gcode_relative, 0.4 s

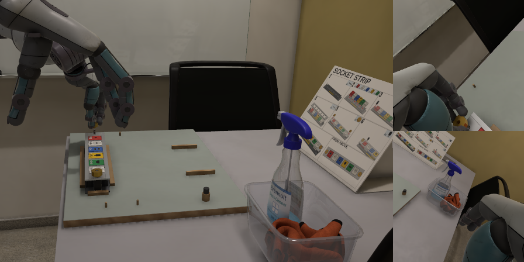R 613 -323 312, 0 0 -100, 100 0 0, 119, tips 21 -14 152, 30 130 154, 6 130 155. L 657 344 100, 0 1 -100, -35 -94 -1, 15, tips 21 -38 153, 33 -73 155, 9 -75 154. Base. Camera 638 -946 487, 24 92 -31, 97 -24 5

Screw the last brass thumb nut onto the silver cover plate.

T2 G91 G1 X1.7 Y0.1 Z-3.5 A0.0 B0.0 C0.0 S0.4
